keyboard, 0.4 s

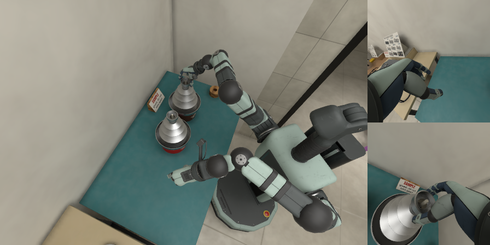R 32 823 751, -13 98 -15, -72 1 70, 66, tips 13 -1 105, 20 79 106, 5 78 105, -9 36 48. L -7 725 209, -17 93 33, 90 1 44, 32, tips 13 -9 105, 13 -69 106, 6 -37 62, -8 -34 55. Base. Camera 1135, 2 86 51, 100 -2 0

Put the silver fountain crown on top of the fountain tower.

R> a1 r20 s1 e1 z3 thumb 0 1 0 ring 0 -1 4 L> x1
